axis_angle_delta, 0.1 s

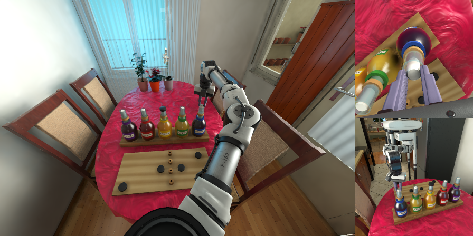R 837 -294 1051, 0 0 -100, -53 -85 0, 21. Base. Head -11 40. Camera 254 -17 1464, 75 -15 -64, -20 -98 0

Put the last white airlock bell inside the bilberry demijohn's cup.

position: 0.0 0.0 -0.5; gripper: 1.7
base: 0.0 0.0 0.0
